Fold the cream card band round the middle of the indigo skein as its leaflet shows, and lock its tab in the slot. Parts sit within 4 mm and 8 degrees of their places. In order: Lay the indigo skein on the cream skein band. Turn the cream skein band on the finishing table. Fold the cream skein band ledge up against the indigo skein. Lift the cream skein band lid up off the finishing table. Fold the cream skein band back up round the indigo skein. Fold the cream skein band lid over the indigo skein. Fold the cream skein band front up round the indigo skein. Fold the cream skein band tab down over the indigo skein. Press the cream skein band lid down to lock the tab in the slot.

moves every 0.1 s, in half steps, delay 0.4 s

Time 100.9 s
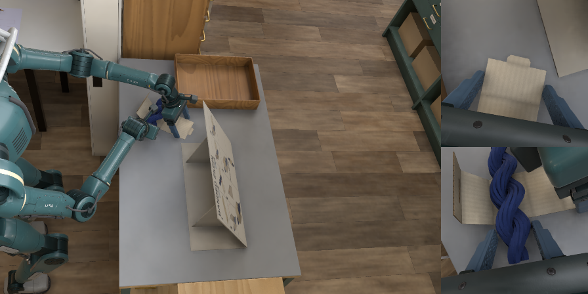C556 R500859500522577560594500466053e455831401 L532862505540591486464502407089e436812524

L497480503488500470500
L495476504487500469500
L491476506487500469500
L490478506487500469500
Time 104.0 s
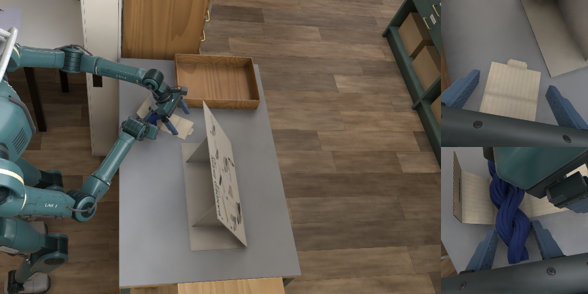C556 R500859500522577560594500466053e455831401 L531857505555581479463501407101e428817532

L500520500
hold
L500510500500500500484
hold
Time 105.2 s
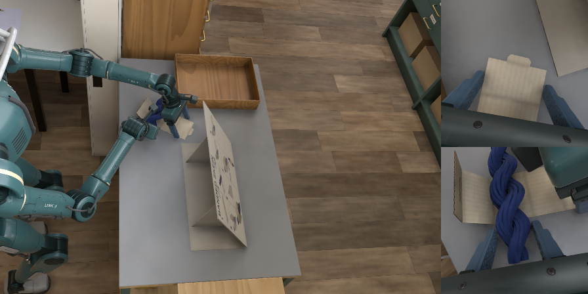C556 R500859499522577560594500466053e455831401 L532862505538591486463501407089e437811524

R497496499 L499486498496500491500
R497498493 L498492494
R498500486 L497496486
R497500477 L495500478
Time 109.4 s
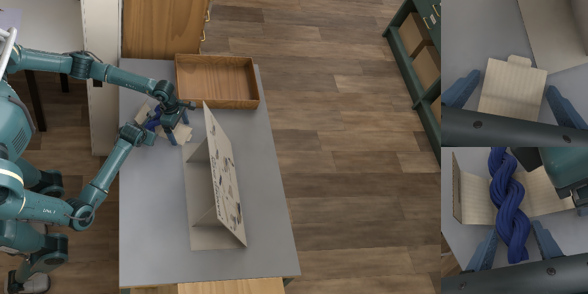C556 R499859492522578559593500464053e454834395 L531862497539591486463501407101e437813523

L502500504
L502496504498498496500
L500488504495500489500
L500484504492500481500
R499512498 L500482504490500476500
L497478503489502474500
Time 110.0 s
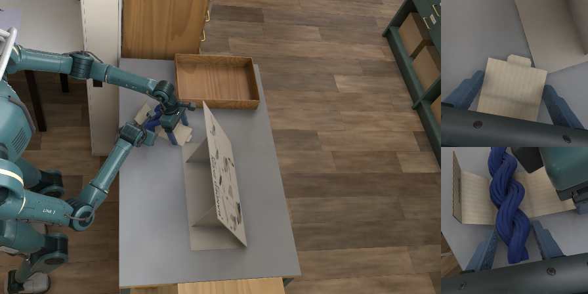C556 R499859492522578559593500464053e454834395 L531862497538591486462501408089e437813523

L495474504488502470500
L493474505489502468500
L491474506489502468500
L490476506488502470500
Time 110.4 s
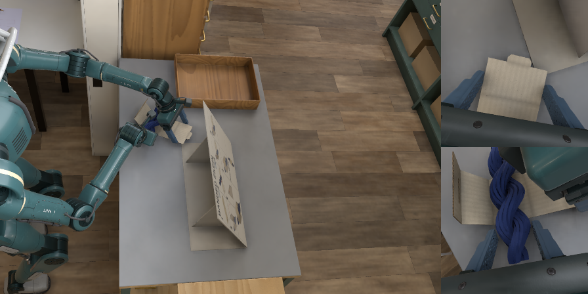C556 R499859492522578559593500465053e454834395 L531859497549585482463501407089e431816528

L490478506489502472500
L490482508490502476500
L492486507494502481500
L496490506497500486512
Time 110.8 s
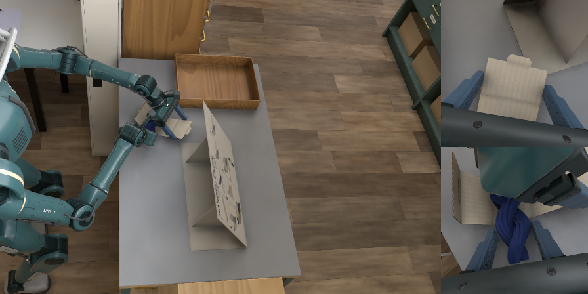C556 R499859492522578559593500464053e454834395 L529854498566570475463501407089e421821534

hold
L501498502
hold
hold
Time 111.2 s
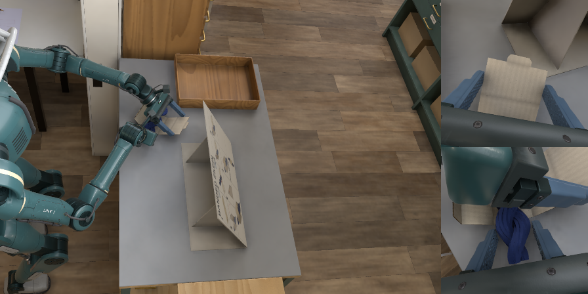C556 R499859492522578559593500464053e454834395 L527850498577556470463501407089e413825538

hold
L504506498501500508500
L507514497505500517500
L511520495510500524500
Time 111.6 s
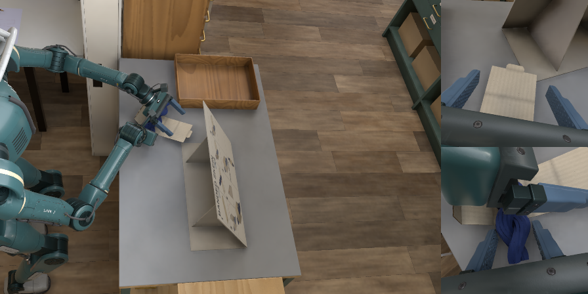C556 R499859492522578559593500464053e454834395 L527850499579553469463502407101e412826538

L510524494512500530500
L511524495513500531500
L512524493513500531500
L513522495513500531500
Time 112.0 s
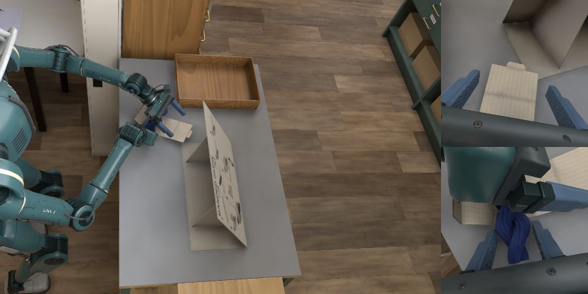C556 R499859492522578559593500464053e454834395 L528851499575560471463501407101e414825537

L511522495511500532500
L509518496511500528500
L505514496508500520500
L504508498505500511500
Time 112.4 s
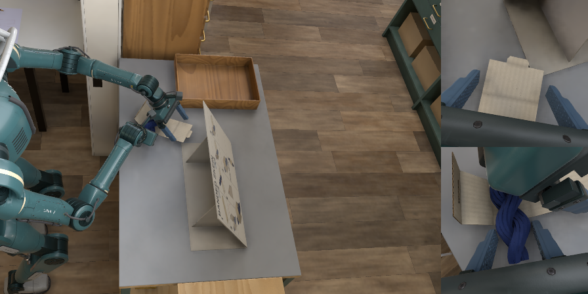C556 R499859492522578559593500464053e454834395 L530856497560577477462502407101e424820533

hold
hold
L500500500500500500487
hold
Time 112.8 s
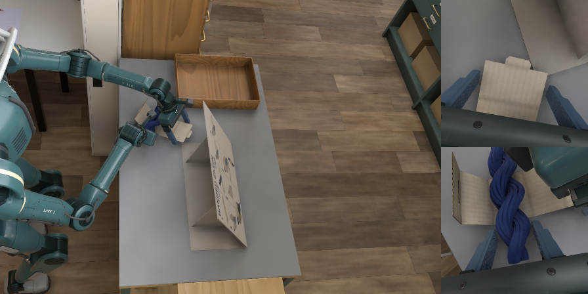C556 R499859492522578559593500464053e454834395 L532860497545588483462501407101e434814526

hold
L500500500
hold
hold
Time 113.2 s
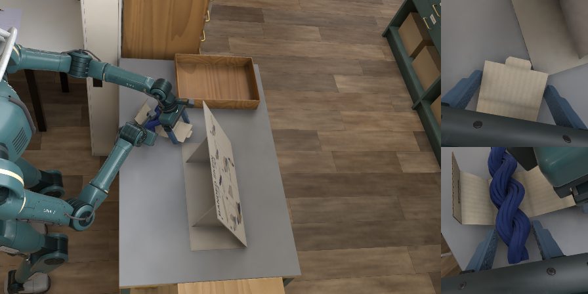C556 R499859492522578559593500464053e454834395 L532860497544588483462501407091e435814525

L496490502497500493500
L493476505493500483500
L486466508489500474500
L480460510487500469500
L469458515486500465500
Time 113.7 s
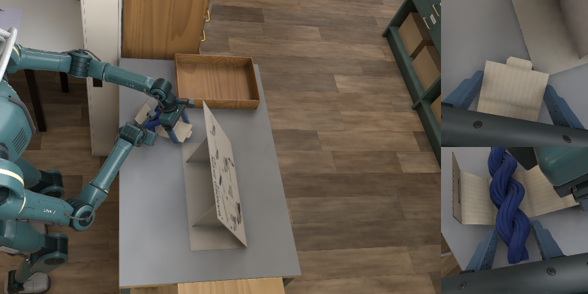C556 R499859492522578559593500464053e454834395 L532859497545588483462501407090e435814525

L462458518486500465500e419532546
L454464521486502467500
L451472522487502469500
L451482522491502478500
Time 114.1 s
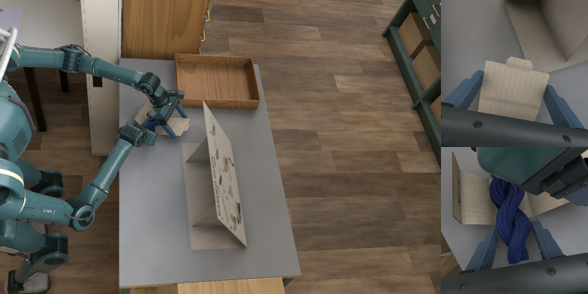C556 R499859492522578559593500464053e454834395 L528852498561576477463502407090e426818533

L454490521495500489500
L479498511501500502500
L504502500505500513500
L523504493509500522500
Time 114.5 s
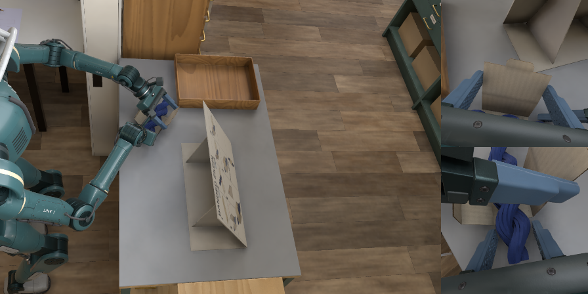C556 R499859492522578559593500464053e454834395 L519845502577556470462501407090e408824542

L529508491511500528500
L529510491512500530500
L527512491512500530500
L520510492510500524500
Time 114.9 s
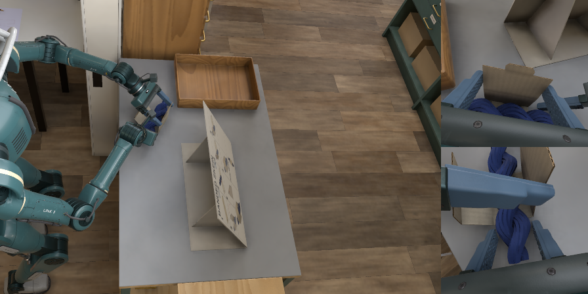C556 R499859493522578559593500464053e454834395 L516844503575559470462501407090e403823545

L515508494508500519500
L509504496504500509500
hold
L502500499500500500500
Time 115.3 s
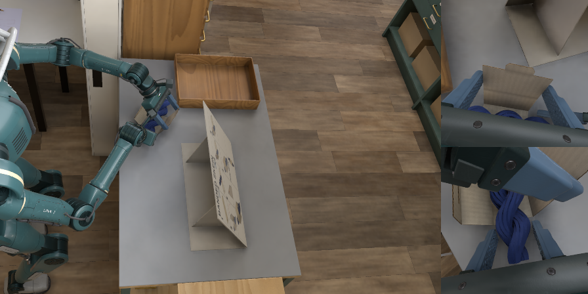C556 R499859493522578559593500464053e454834395 L521846501561575476462501407090e417819540

hold
hold
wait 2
R502506499498500501540
R503502501500500500540
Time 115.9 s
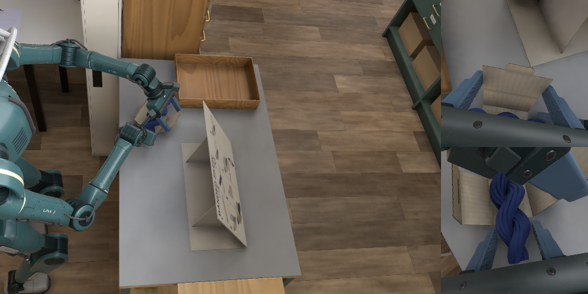C556 R499859493522578559593500464053e454834395 L523847500556580479462501407090e423816538

R503500501500500500540
R501496502502500499540
R499498503507500497533
R499502503513500495500
R499504503520500492500
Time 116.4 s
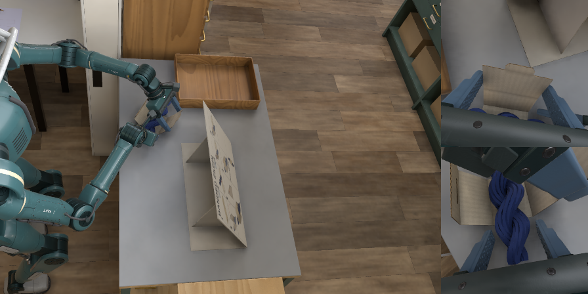C556 R499860493522578559593500464068e454834395 L523847500556580478462501407090e423816538

R500504504524500490500
R498504505528500489500
R499502507528500489500
R498502505524498490500
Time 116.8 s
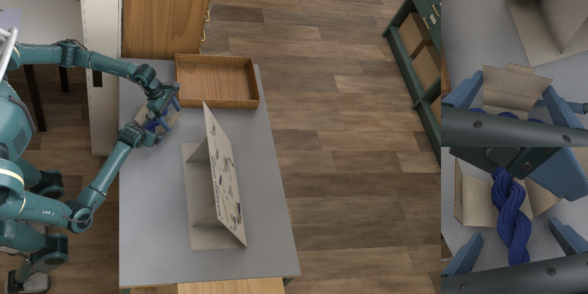C556 R499859493524573564593500464104e453835394 L523847500556580478462501407090e423816538

R498500505519498492505
R499502503509500496500
hold
hold
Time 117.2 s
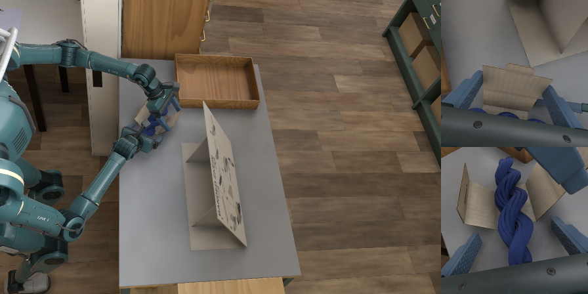C556 R499860494530557577593500464105e448840388 L523847500556580478462501407090e423816538

hold
R502500510502500499500
R508500520504500498500
R511496521
R514492518
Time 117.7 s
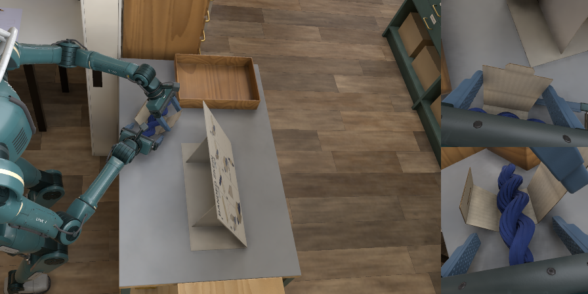C556 R498860495531552580593500464110e445842386 L523847500556580478462501407090e423816538

R516488513
R515490511
R509492507
L500500500500500500512
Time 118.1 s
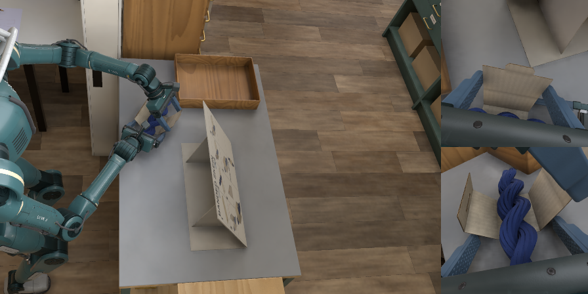C556 R500860498531550581593500464110e446841389 L523847500556580478462501407090e423816538

hold
R500500500
hold
R500500500500500500490 L498496501
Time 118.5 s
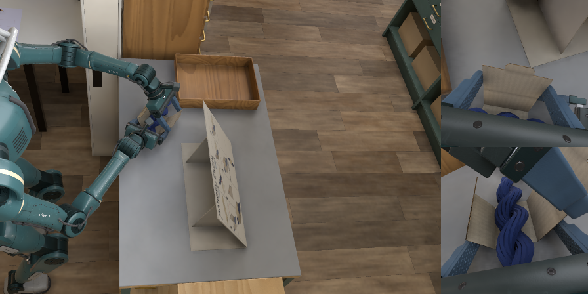C556 R503858500531550581593500464110e448839392 L523847500556580478462501407091e423816538

R498498501500500500490 L489478505502500504500
R498498501500500500490 L478456509503500507500
R496498502500500500460 L461434516505500511500
R496496502500500500490 L446428520506500515500
R496498502500500500490 L443440523505500513500
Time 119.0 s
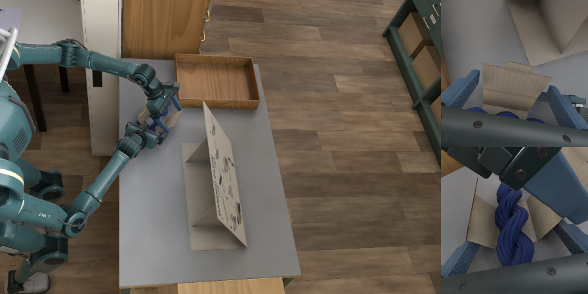C556 R503858500531550581593500464106e448839392 L523846500556580478462501407102e423816538

R496498502500500500490 L448462521504500509460
R498500501500500500490 L469480513502500504460
R500500500500500500490 L489490505501500502460
R500502500500500500490 L498498501501502502460
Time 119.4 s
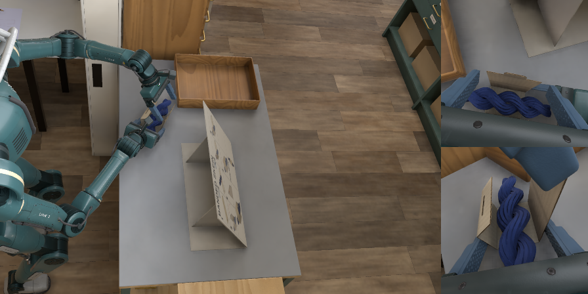C556 R502857501531550581593500464089e448839392 L514833504549585482463502407102e422811542

R500500500500500500490 L500498500500502500460
R500500500500500500493 L500500500500500500460
L500500500500500500460
L500500500500500500460
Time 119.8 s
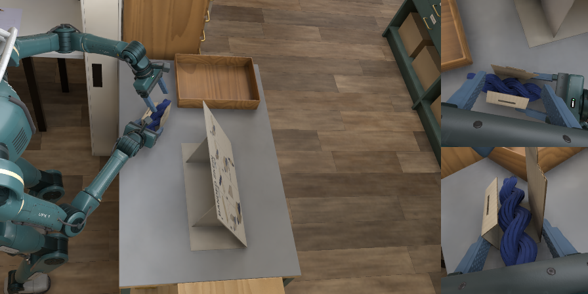C556 R502857501531550581593500464069e448839392 L508828506547587483463502407079e419808546

L500500500500500500465
hold
hold
hold
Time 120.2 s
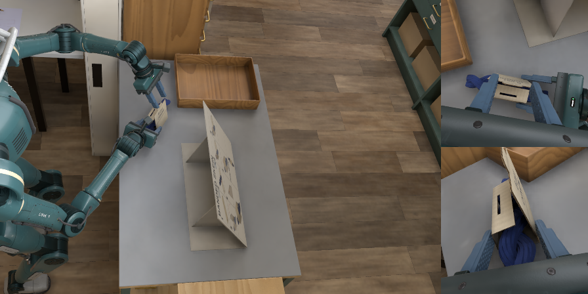C556 R502857501531550581593500464061e448839392 L508828506547587482462502408043e419808546

hold
hold
hold
hold
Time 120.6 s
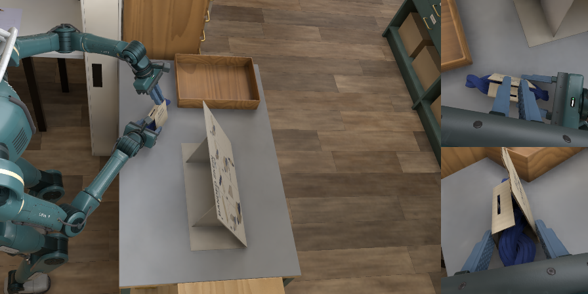C556 R502857501531550581593500464061e448839392 L508828506547587482462502407013e419808546

hold
L498498501
R498500501
L500500500
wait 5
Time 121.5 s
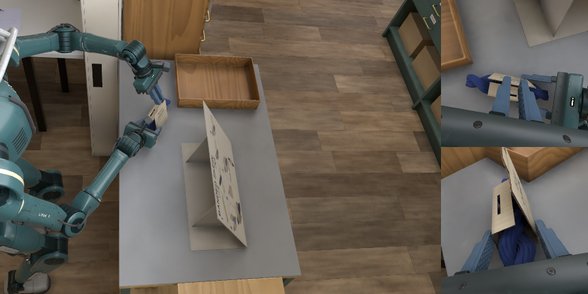C556 R501857501531550581593500464061e448839392 L508828506547587482462502407013e419808547

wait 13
L498510501499500498500
L499520503498500496500
L501524502498500496500
L502518499
L498514501
L494510502
L489508505
